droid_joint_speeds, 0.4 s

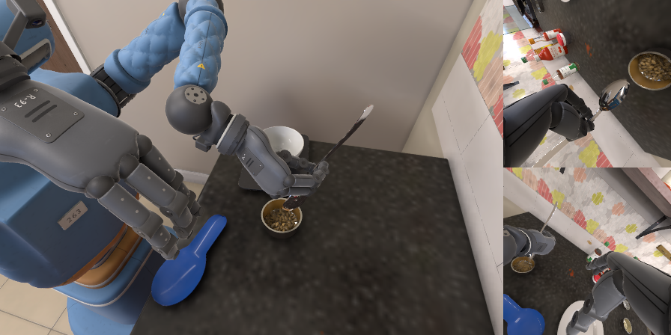R joints 152 30 -87 94 98 -97 65, 540 -114 327, 0 0 -100, 100 0 0, 96, tips 17 -13 122, 29 106 124, 6 107 125, -18 107 121. L joints 142 19 -110 101 59 -71 1, 688 97 195, 69 63 -37, -54 78 32, 0, tips 17 -41 123, 24 -54 125, 6 -54 124, -13 -53 120. Torso joints 147. Camera 720 -222 549, -28 62 -74, 94 34 -6

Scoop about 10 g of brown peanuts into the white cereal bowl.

[0.00, 0.00, 0.00, 0.00, 0.00, 0.00, 0.00, 0.00, 0.000, 0.000, 0.000, 0.000, 0.000, 0.000, 0.000, 0.000, 0.000, 0.000, 0.000, 0.000, 0.07, 0.16, -0.11, 0.54, -0.53, 0.36, -0.31, 1.00, 0.000, 0.000, 0.000, 0.000, 0.000, 0.000, 0.000, 0.000, 0.000, 0.000, 0.000, 0.000, 0.001]
